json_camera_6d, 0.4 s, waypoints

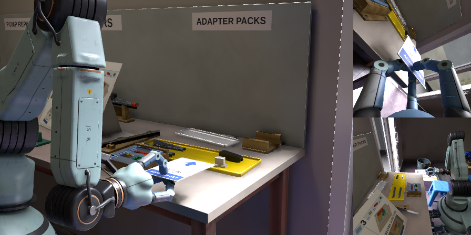R -23 127 906, 60 -9 79, 72 -38 -59, 0, tips 0 -7 132, 9 5 132, -5 3 132. Base. Camera 414, -3 -97 -24
{"arm": {"position": [-0.023, 0.127, 0.906], "rotation": [-0.354, -0.922, 0.159, 0.717, -0.376, -0.587], "gripper": 0.000, "thumb": [0.000, -0.007, 0.132], "index": [0.009, 0.005, 0.132], "middle": [-0.005, 0.003, 0.132]}, "base": [0.000, 0.000, 0.000]}

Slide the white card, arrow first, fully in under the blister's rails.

{"arm": {"position": [-0.066, 0.151, 0.866], "rotation": [-0.353, -0.922, 0.158, 0.721, -0.376, -0.582], "gripper": 0.000, "thumb": [0.000, -0.002, 0.128], "index": [0.002, 0.001, 0.126], "middle": [0.004, -0.002, 0.125]}, "base": [0.000, 0.000, 0.000]}
